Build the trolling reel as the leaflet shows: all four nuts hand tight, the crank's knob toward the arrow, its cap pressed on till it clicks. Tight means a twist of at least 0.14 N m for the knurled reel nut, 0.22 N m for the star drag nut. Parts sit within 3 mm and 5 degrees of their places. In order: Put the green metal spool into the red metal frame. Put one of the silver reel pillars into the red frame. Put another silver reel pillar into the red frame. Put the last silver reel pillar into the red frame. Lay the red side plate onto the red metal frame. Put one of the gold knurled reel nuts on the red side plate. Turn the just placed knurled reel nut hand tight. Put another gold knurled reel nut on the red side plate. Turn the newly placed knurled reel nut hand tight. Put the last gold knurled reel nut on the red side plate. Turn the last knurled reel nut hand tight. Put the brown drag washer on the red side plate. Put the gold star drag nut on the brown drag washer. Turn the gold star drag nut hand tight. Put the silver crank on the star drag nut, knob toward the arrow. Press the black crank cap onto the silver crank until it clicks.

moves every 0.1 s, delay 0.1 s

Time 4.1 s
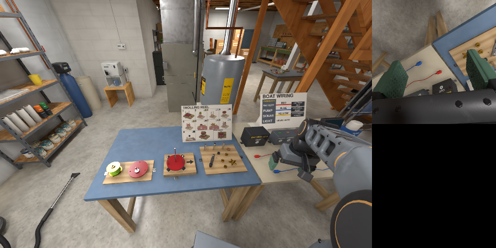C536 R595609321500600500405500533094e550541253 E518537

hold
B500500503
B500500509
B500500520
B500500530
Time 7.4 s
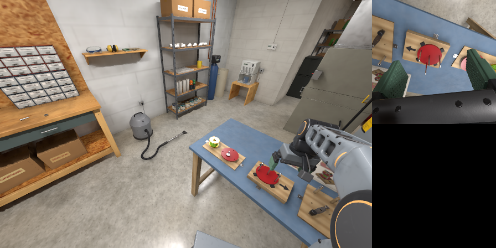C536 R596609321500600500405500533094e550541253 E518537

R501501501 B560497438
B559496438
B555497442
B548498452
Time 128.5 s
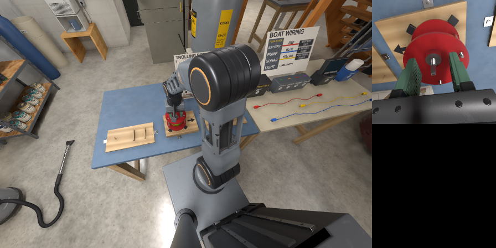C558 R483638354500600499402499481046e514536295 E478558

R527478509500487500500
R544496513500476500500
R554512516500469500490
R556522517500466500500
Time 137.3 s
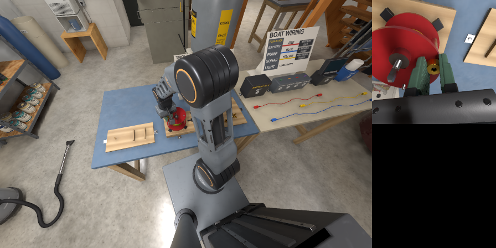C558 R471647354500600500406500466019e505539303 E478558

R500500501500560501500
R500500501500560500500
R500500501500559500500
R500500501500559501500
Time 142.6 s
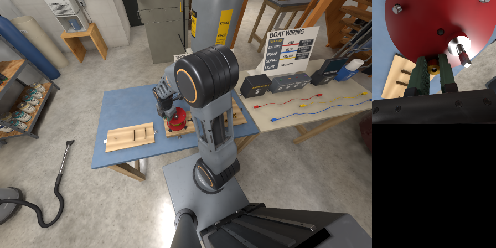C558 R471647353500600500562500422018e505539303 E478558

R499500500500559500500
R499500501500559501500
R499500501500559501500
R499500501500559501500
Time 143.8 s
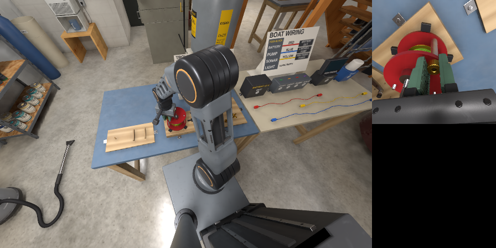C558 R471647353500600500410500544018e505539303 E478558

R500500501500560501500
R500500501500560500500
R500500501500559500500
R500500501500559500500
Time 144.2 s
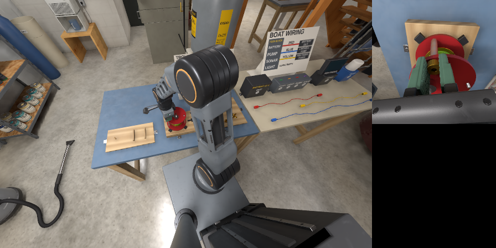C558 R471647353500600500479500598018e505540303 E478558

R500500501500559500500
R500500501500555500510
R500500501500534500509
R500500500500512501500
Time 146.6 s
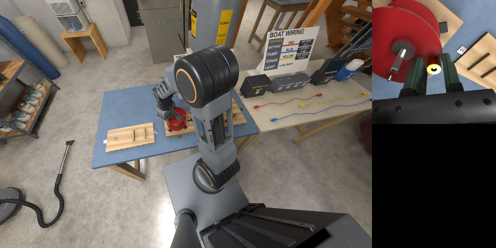C558 R471647354500600500463500407027e505540303 E478558

R500500500500445500500
R500500500501444500500
R500500500501444500500
R501499500500444500500
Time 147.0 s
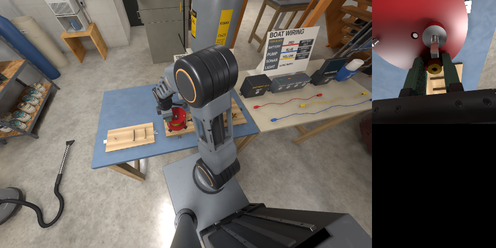C558 R471647353499600500545500411027e505540303 E478558

R500500500500444500500
R500500500500445500500
R500500500500445500500
R500500501500448500473
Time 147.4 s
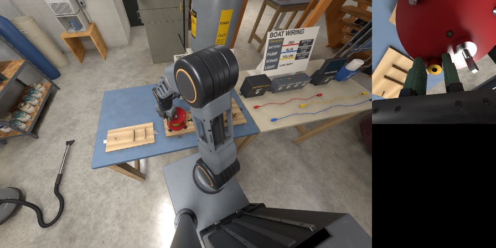C558 R471647353500600500597500474027e505540303 E478558

R500500500500468500500
R500500500500489500500
hold
hold
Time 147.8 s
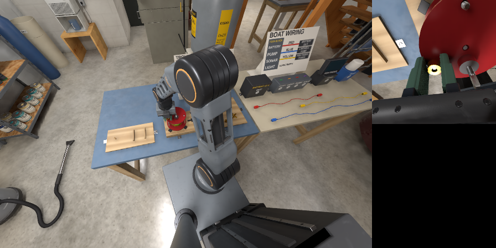C558 R471647354500600499599501513019e505540303 E478558

hold
hold
hold
R500500500500525500500
R500500500500550500500
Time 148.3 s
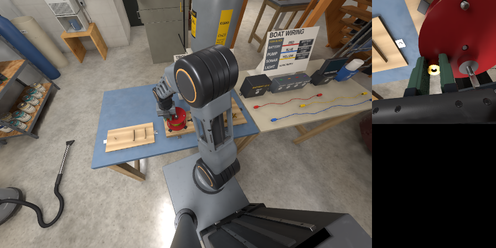C558 R471647354499600500600501498018e505540303 E478558

R500500500500558500500
R499500500500559500500
R499500500500559500500
R499500500500559500500
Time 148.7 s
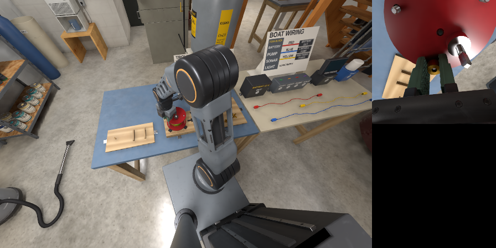C558 R471647353500600500562500421018e505540303 E478558

R499500500500559500500
R499500501500559500500
R499500501500559500500
R499500501500560501500
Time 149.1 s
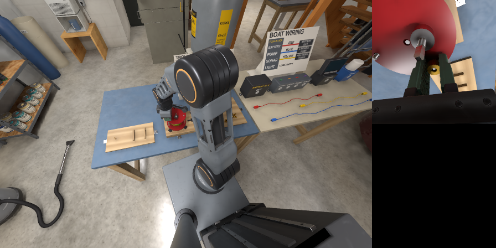C558 R471647353500600500477500403018e505540303 E478558

R499500501500559501500
R499500501500559501500
R499500501500559501500
R499500501500559501500
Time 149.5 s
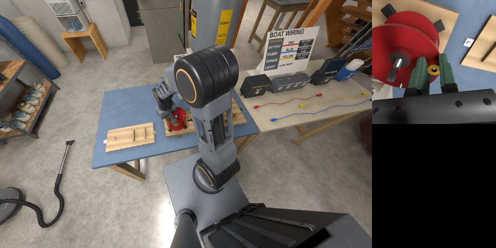C558 R471648353500600500409500458018e505540303 E478558

R499500501500559501500
R499500501500560501500
R499500502500560501500
R500500502500559501500
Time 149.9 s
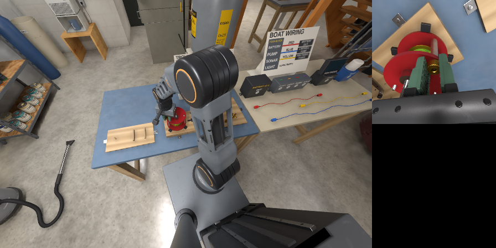C558 R471648353500600500411500545018e505540303 E478558

R500500501500559501500
R500500501500559500500
R500500501500559500500
R500500501500559500500
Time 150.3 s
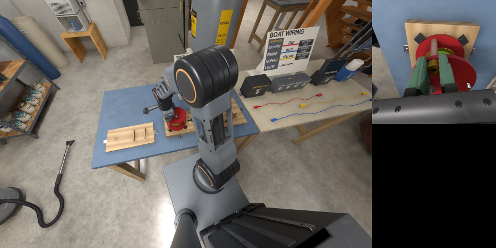C558 R471648353500600500479500598018e505540303 E478558

R500500501500560500500
R500500501500555501510
R500500501500534500509
R500500501500512500500
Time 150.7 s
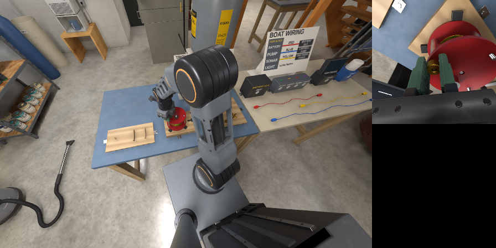C558 R471648354500600500551500586019e505540303 E478558

hold
hold
hold
R500500499500496500500
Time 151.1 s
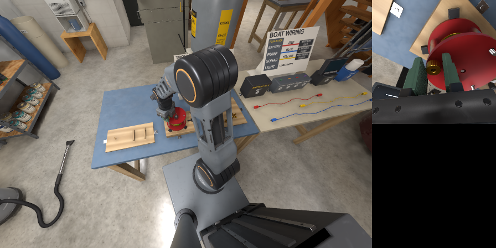C558 R471648354499600500552500585027e505540303 E478558

R500500499500475500500
R500500500500453500500
R501500500500443500500
R501500500500441500500
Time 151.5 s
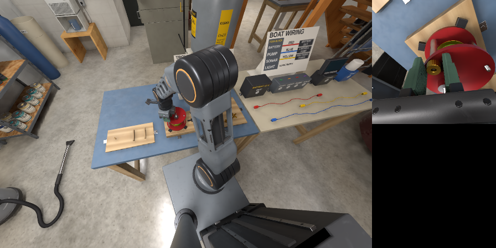C558 R471648354499600500496500600027e505540303 E478558

R500500500500440500500
R500500500500440500500
R500500500501441500500
R500500500501441500500
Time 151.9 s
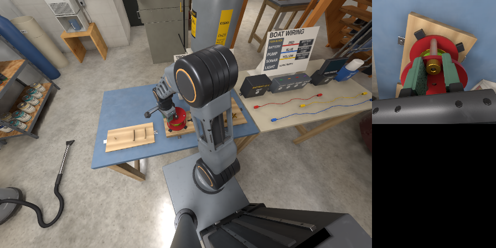C558 R471648354499600500419499559027e505540303 E478558

R500500500500441500500
R500500500500441500500
R500500500500441500500
R500500500500441500500
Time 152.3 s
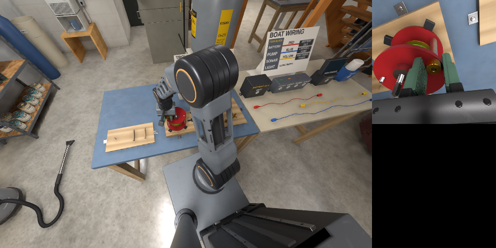C558 R471648353499600500404499473027e505540303 E478558

R500500500500441500500
R500500500501445500473
R500500500501466500500
R500500500500488499500
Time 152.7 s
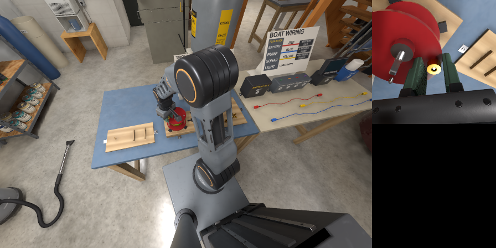C558 R471648354499600500447499415027e505540303 E478558

hold
hold
hold
hold
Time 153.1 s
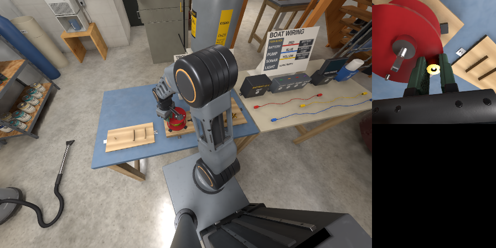C558 R471648353500600500448500415019e505540303 E478558

hold
R500500500500504501500
R500500500500522501500
R500500500500541500500
R500500500500549500500
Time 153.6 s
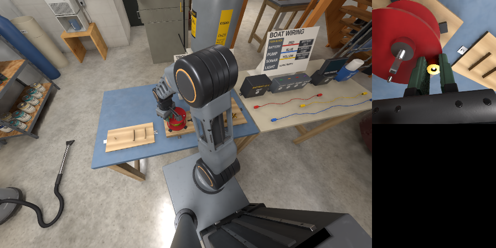C558 R471648354500600500430500429018e505540303 E478558

R500500500500551500500
R500500500500551500500
R500500500500551501500
R500500500500551501500
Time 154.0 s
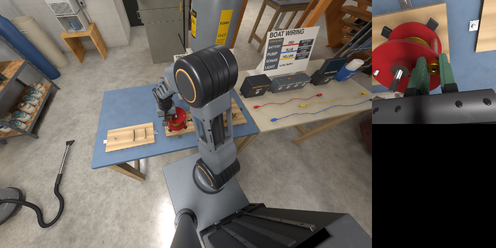C558 R471648354500600500400500498018e505540303 E478558

R500500500500551501500
R499500500500551501500
R499500500500551501500
R499500500500552501500
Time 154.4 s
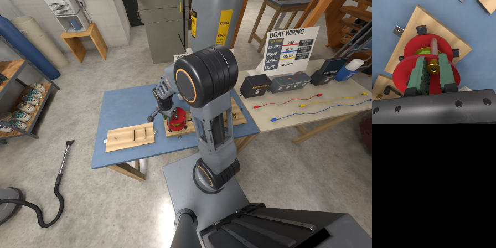C558 R471648354500600500427500568018e505540303 E478558

R499500500500551501500
R499500500500551501500
R499500501500548501500
R499500501500530501500
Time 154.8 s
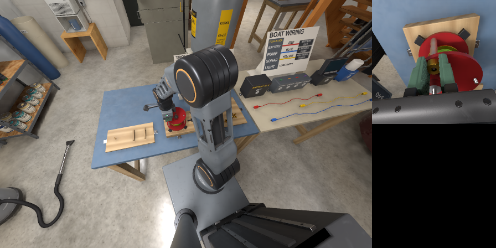C558 R471648353500600500495500600019e505540303 E478558

R499500501500511500500
R499500501500503500500
hold
R499500501500501500517
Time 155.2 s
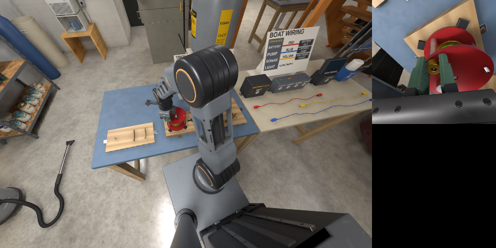C558 R471648353500600500512500599019e505540303 E478558

hold
hold
hold
hold
hold
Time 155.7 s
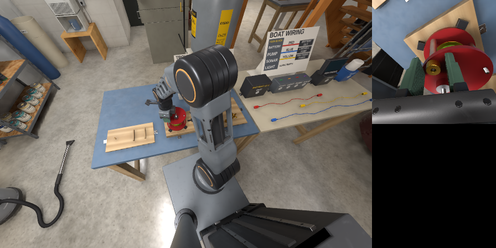C558 R471648354500600500513500599036e505540303 E478558

R500499500
R500491500
R500481500
R501469500500494500500
R507461501500487500500
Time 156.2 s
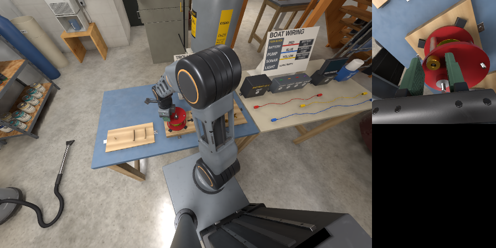C558 R471642353500600500512500599036e508538299 E478558

R527468504500474500500
R548481507500463500500
R560495509500458500500
R563506509500456499500
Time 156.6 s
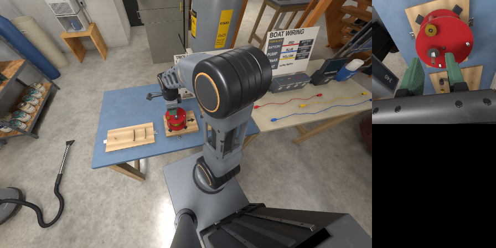C558 R485630355499600500469499595036e517534291 E478558

R562516508500456499500
R560524508500457499500
R559528508500457499500
R558529507500456499500
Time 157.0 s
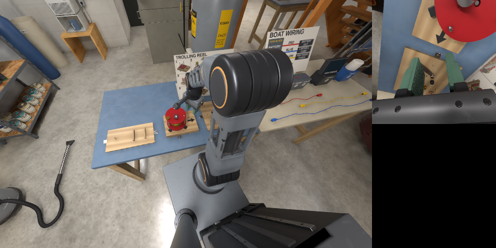C558 R512638359499600500417499556036e521535295 E478558

R558530507500456499500
R558531507500456499500
R558531508500456499500
R557530508501457499500
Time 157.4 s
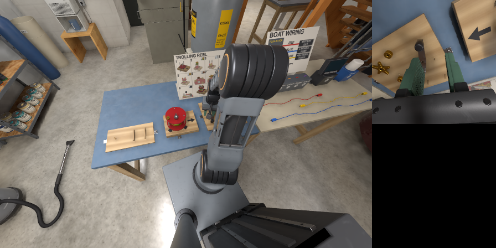C558 R537651362499600499400499493036e530539308 E478558

R556529507501458499500
R553528506500460499500
R541522505500469499500
R526515503500480499500
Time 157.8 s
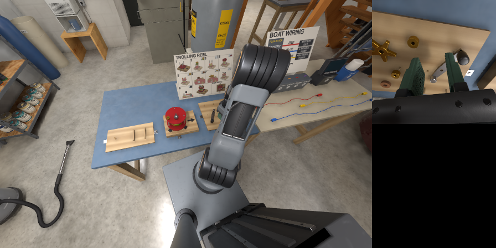C558 R560662364499600499422499438036e541547317 E478558

R512508501500490499500
hold
hold
hold
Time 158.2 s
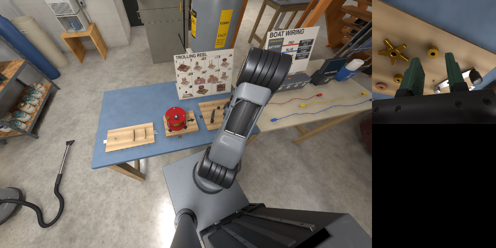C558 R565665365500600499431499428036e543548319 E478558

R501505500
R501510500
R501516500
R500519500
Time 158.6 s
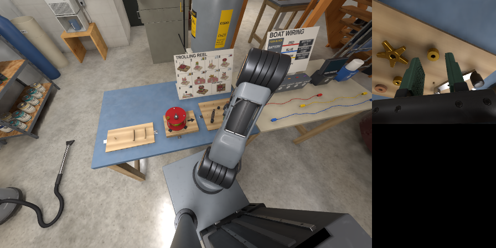C558 R565668365500600499431499428036e544551322 E478558

R500517501501500499500
R500512500
R500506499500500500500
R500501500
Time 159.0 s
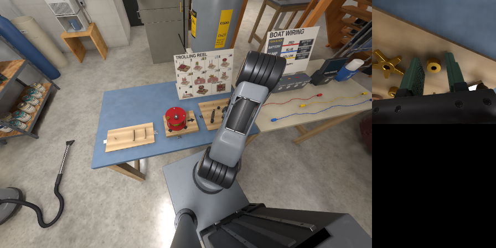C558 R565675365501600500431500428036e546554325 E478558

hold
R500499500500500500464
R500500500
hold
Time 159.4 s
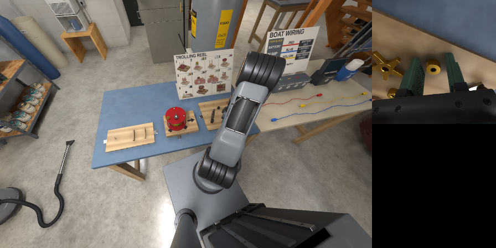C558 R565675365500600500431500428036e546553325 E478558

hold
hold
hold
hold
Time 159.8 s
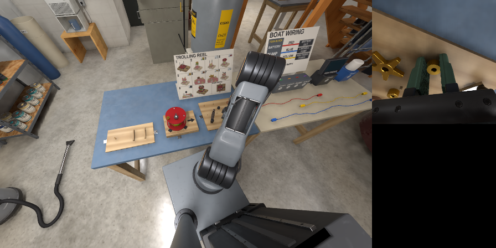C558 R565675365500600500431500428020e546554325 E478558

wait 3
R499492500
R496483501500497500500
R480478502500483500500
R462477503500467500500
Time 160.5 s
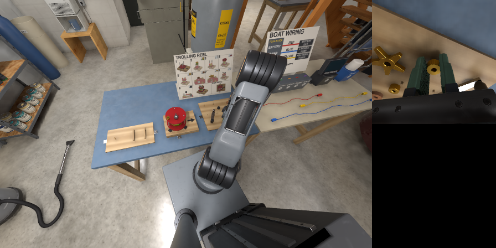C558 R563670366500600500434500425020e542550321 E478558

R451476503500458500500
R448477503499454501500
R447478504499453501500
R446479504500453501500
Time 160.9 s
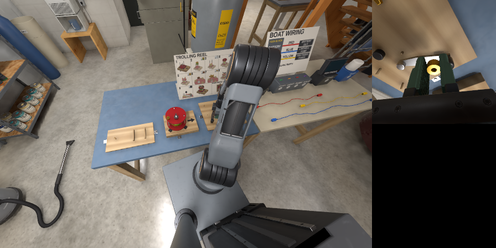C558 R542660367501600500493500400020e530543315 E478558

R446479504500453501500
R446478504500453501500
R445479504500453501500
R445480504500453500500
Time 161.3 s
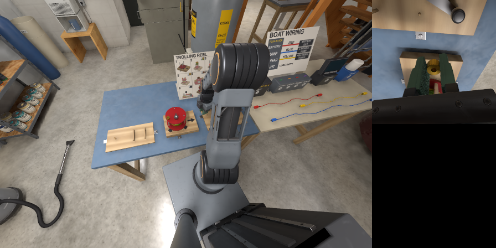C558 R519650369500600500560500420020e520540309 E478558

R444484505500453500500
R443488505499453501500
R445492504499454501500
R449495504500458501500
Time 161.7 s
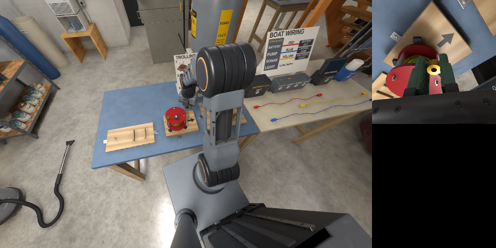C558 R494643371500600500598500479020e512541309 E478558

R461499503500469501500
R475500502500480501500
R489500501500491501500
hold
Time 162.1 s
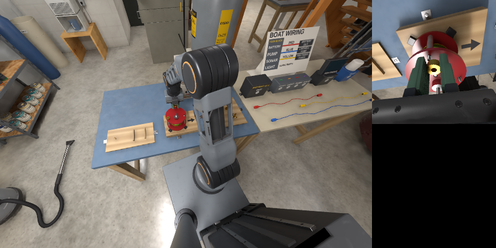C558 R480643372500600500598500520020e508542311 E478558

R499500501500500500500
hold
R500501500
R500503500
